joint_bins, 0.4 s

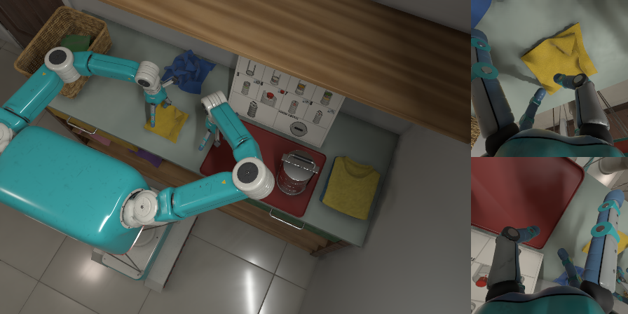R joints 108 80 -102 117 107 -75 -17, 411 -310 154, 1 0 -100, 34 94 0, 44, tips 0 -29 123, 92 0 112, 0 29 124, -93 0 111. L joints 93 17 -73 78 -90 90 2, 445 -36 100, 0 0 -100, 22 -98 0, 23, tips 0 18 123, 96 0 108, 0 -18 123, -95 0 110. Torso joints 380. Base. Camera -44 -583 1330, 31 14 -94, 40 -92 0

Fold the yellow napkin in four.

128 128 128 128 128 128 128 90 128 128 128 128 128 128 128 128 128 128 128 128 125 145 130 138 130 129 133 47 128 128 128 128 128 128 128 128 128 128 128 128 128 128 128 128
